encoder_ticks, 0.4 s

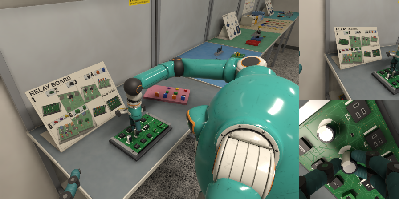R joints 85 28 -67 93 79 -97 124, 426 6 67, 1 -5 -100, 73 -68 4, 12, tips 0 -17 145, 12 11 146, -12 13 146. L joints 7 46 63 107 -65 86 -123, 349 478 326, 76 -64 -7, -64 -77 6, 126, tips 0 75 145, 12 -74 147, -12 -74 147. Torso joints 480. Base. Camera 61 555 664, 40 -74 -55, -88 -47 -1
3019,2363,1286,3109,2947,950,3459,12,0,-17,145,12,11,146,-12,13,146,2123,2575,2768,3262,1305,3025,646,126,0,75,145,12,-74,147,-12,-74,147,480,0,0,2048

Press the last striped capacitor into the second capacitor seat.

3011,2362,1280,3107,2939,956,3457,0,0,-8,142,12,4,144,-12,5,143,2123,2575,2768,3261,1305,3024,646,126,0,75,145,12,-74,147,-12,-74,147,480,0,0,2048
